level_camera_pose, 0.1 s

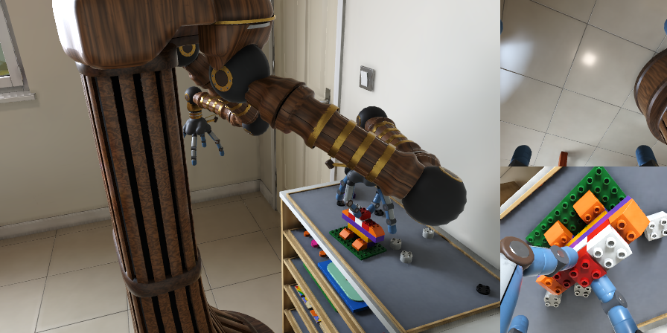R 315 652 1055, -2 100 -4, 89 3 45, 25, tips 0 -22 177, 115 0 177, 1 23 177, -116 0 177. L -277 753 1807, 0 100 -1, 99 0 -11, 195, tips 0 110 179, 110 0 179, 0 -110 179, -110 0 179. Base. Camera 767, -2 42 91, 100 4 0
R579663514498600496589503545025t500500500i500500500m500500500r500500500 L431688702500600499599500489195t500500500i500500500m500500500r500500500 B500500500

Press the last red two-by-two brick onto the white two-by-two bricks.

R579664514499600496589503545009t500524484m497464475r500500499
